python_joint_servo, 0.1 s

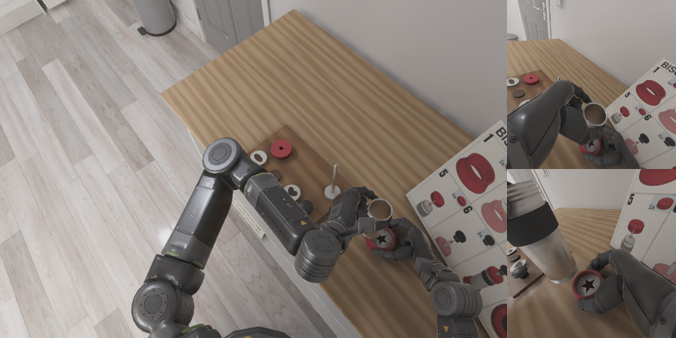R joints 72 14 -63 74 -91 48 -151, 554 126 883, -39 66 -64, 86 51 1, 57, tips 16 10 125, 24 80 126, 7 84 125, -10 42 56, -22 41 51. L joints 100 40 -75 127 40 -113 153, 527 156 1047, 70 -31 -65, -40 -92 1, 29, tips 14 -17 124, 14 -76 125, 6 -45 63, -10 -43 56, -22 -42 51. Torso joints 207. Base. Camera 224 -10 1804, 16 47 -87, 84 -52 -13
right.servo_j([1.250, 0.247, -1.094, 1.296, -1.587, 0.836, -2.632])
right.gripper.move(0.057)
right.move_thumb(0.016, 0.010, 0.125)
right.move_index(0.024, 0.080, 0.126)
right.move_middle(0.007, 0.084, 0.125)
right.move_ring(-0.010, 0.042, 0.056)
right.move_little(-0.022, 0.041, 0.051)
left.servo_j([1.739, 0.694, -1.309, 2.216, 0.705, -1.969, 2.666])
left.gripper.move(0.029)
left.move_thumb(0.014, -0.017, 0.124)
left.move_index(0.014, -0.076, 0.125)
left.move_middle(0.006, -0.045, 0.063)
left.move_ring(-0.010, -0.043, 0.056)
left.move_little(-0.022, -0.042, 0.051)
torso.move(0.207)
base.move(0.000, 0.000, 0.000)

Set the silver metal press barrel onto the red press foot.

right.servo_j([1.248, 0.247, -1.096, 1.295, -1.589, 0.835, -2.632])
right.gripper.move(0.042)
right.move_thumb(0.017, 0.040, 0.120)
right.move_index(0.023, 0.064, 0.123)
right.move_middle(0.006, 0.069, 0.122)
right.move_ring(-0.011, 0.042, 0.057)
right.move_little(-0.021, 0.041, 0.052)
left.servo_j([1.714, 0.631, -1.353, 2.146, 0.649, -1.926, 2.674])
left.gripper.move(0.014)
left.move_thumb(0.018, -0.045, 0.117)
left.move_index(0.018, -0.047, 0.117)
left.move_middle(0.006, -0.044, 0.063)
left.move_little(-0.021, -0.041, 0.051)
